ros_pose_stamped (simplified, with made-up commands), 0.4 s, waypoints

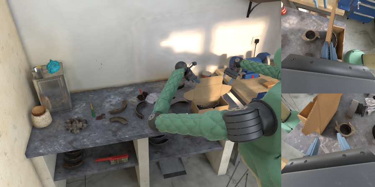R 865 -372 175, -20 72 -67, 85 47 26, 56. L 834 -82 279, -10 -71 -69, -99 16 -1, 3. Base. Camera -414 845 1209, 78 -28 -57, -36 -93 -4
right_pose: {position: {x: 0.8647, y: -0.3722, z: 0.1748}, orientation: {x: -0.419, y: -0.811, z: -0.300, w: 0.277}}
right_gripper: {position: 0.0559}
left_pose: {position: {x: 0.8344, y: -0.0822, z: 0.2794}, orientation: {x: 0.596, y: -0.701, z: 0.258, w: 0.293}}
left_gripper: {position: 0.0025}
base: {forward: 0.0000, left: 0.0000, turn_left: 0.000}

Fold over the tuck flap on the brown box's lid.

right_pose: {position: {x: 0.8646, y: -0.3722, z: 0.1749}, orientation: {x: -0.419, y: -0.811, z: -0.300, w: 0.277}}
left_pose: {position: {x: 0.8305, y: -0.0819, z: 0.2785}, orientation: {x: 0.586, y: -0.709, z: 0.282, w: 0.274}}
left_gripper: {position: 0.0016}
base: {forward: -0.0001, left: 0.0000, turn_left: 0.000}
